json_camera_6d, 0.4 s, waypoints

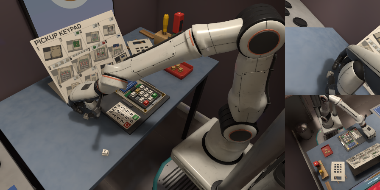R -242 86 835, -8 66 74, -93 -31 17, 9, tips 24 45 154, 25 89 157, 9 62 105, -14 57 94, -30 55 85. Base. Camera 1542, 1 -69 -73
{"arm": {"position": [-0.242, 0.086, 0.835], "rotation": [-0.347, 0.679, -0.647, -0.934, -0.313, 0.173], "gripper": 0.009, "thumb": [0.024, 0.045, 0.154], "index": [0.025, 0.089, 0.157], "middle": [0.009, 0.062, 0.105], "ring": [-0.014, 0.057, 0.094], "little": [-0.030, 0.055, 0.085]}, "base": [0.000, 0.000, 0.000]}

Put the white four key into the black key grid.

{"arm": {"position": [-0.242, 0.090, 0.840], "rotation": [-0.348, 0.679, -0.647, -0.934, -0.314, 0.173], "gripper": 0.009, "thumb": [0.024, 0.046, 0.154], "index": [0.025, 0.087, 0.157], "middle": [0.009, 0.062, 0.105], "ring": [-0.014, 0.057, 0.093], "little": [-0.030, 0.056, 0.084]}, "base": [0.000, 0.000, 0.000]}
